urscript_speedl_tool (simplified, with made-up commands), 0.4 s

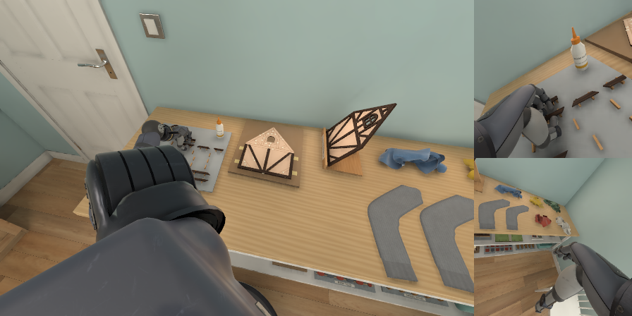R 505 243 -317, 0 100 0, 82 0 58, 96, tips 15 -12 123, 21 106 124, 4 106 125, -13 107 122, -28 104 102. L -223 642 613, 20 98 1, -21 5 -98, 5, tips 18 -32 106, 18 -62 108, 6 -43 74, -10 -40 66, -21 -39 59. Base. Head 55 50. Camera 652, 0 77 64, 100 0 0

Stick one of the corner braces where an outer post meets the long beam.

right: speedl(in_tool([0.000, 0.000, 0.000, 0.00, 0.00, 0.00]), a=5)
right: rq_move(0)
right: set_thumb([0.000, 0.000, 0.000])
right: set_index([0.000, 0.000, 0.000])
right: set_middle([0.000, 0.000, 0.000])
right: set_ring([0.000, 0.000, 0.000])
right: set_little([0.000, 0.000, 0.000])
left: speedl(in_tool([0.000, 0.000, 0.000, 0.00, 0.00, 0.00]), a=5)
left: rq_move(251)
left: set_thumb([0.000, -0.010, 0.000])
left: set_index([0.000, 0.009, -0.002])
left: set_middle([0.000, 0.000, 0.000])
left: set_ring([0.000, 0.000, 0.000])
left: set_little([0.000, 0.000, 0.000])
set_base([0.000, 0.000, 0.000])
set_head([0.00, 0.00])
